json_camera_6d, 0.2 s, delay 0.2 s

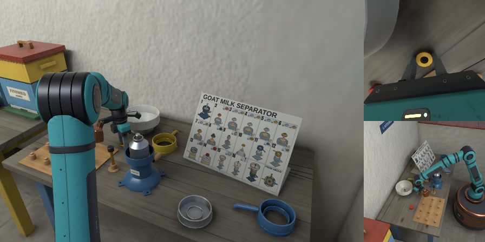R -278 106 1250, 1 87 50, 59 40 -70, 39. Camera 724, 0 -87 -50
{"arm": {"position": [-0.278, 0.106, 1.250], "rotation": [0.810, -0.298, 0.506, 0.587, 0.402, -0.703], "gripper": 0.039}}

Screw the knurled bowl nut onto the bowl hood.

{"arm": {"position": [-0.277, 0.093, 1.239], "rotation": [0.807, -0.299, 0.509, 0.590, 0.400, -0.701], "gripper": 0.029}}
